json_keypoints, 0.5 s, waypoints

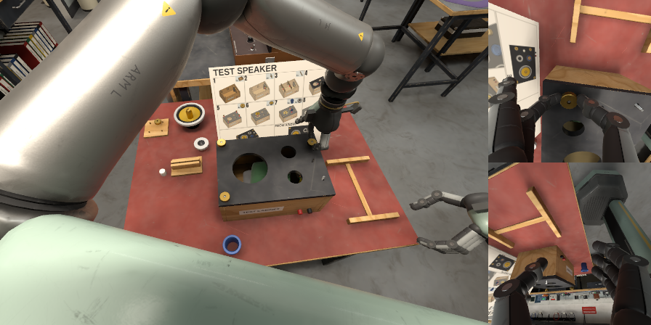R 363 -371 963, -6 57 -82, -99 -11 -1, 70, tips 0 -45 145, 23 44 147, 0 43 147, -23 43 147. L 555 -100 961, 1 1 -100, -92 -39 -1, 20, tips 0 19 144, 23 -86 142, 0 -18 146, -23 -87 141. Base. Camera 123 11 1473, 52 13 -85, 23 -97 0
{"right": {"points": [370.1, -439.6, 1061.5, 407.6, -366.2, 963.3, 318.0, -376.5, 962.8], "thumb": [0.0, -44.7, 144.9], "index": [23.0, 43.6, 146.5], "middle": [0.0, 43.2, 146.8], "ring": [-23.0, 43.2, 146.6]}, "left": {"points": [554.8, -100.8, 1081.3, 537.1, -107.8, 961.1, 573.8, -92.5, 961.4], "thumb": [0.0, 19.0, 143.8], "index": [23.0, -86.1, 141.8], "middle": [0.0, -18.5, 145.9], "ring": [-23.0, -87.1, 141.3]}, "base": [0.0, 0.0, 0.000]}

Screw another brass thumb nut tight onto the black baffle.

{"right": {"points": [370.8, -438.5, 1062.8, 408.1, -365.6, 964.0, 317.7, -375.7, 964.3], "thumb": [0.0, -44.6, 145.4], "index": [23.0, 43.2, 146.5], "middle": [0.0, 43.3, 146.8], "ring": [-23.0, 43.7, 146.6]}, "left": {"points": [553.7, -99.1, 1082.7, 542.1, -101.6, 962.6, 566.2, -95.4, 962.7], "thumb": [0.0, 12.6, 141.3], "index": [23.0, -86.4, 141.7], "middle": [0.0, -6.9, 141.4], "ring": [-23.0, -88.7, 140.3]}, "base": [0.0, 0.1, 0.000]}
